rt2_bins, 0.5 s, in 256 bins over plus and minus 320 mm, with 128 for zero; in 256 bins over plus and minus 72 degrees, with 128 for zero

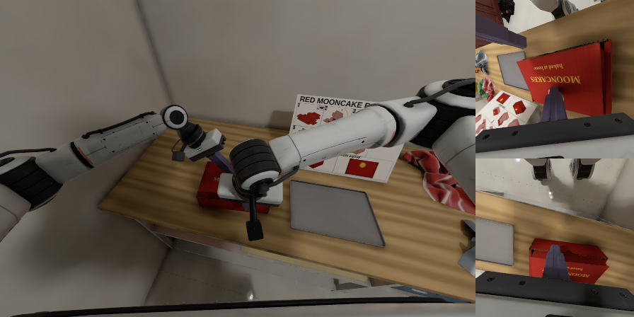R 353 -37 922, 21 -3 -98, 16 99 1, 0. L 490 9 906, -9 -57 -82, 13 81 -58, 0. Base. Head -2 48. Camera 148 -2 1356, 67 -2 -74, -3 -100 0

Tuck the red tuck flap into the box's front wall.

0 119 109 137 128 128 128 255 128 128 122 128 128 128 254 128 128 128 128 128
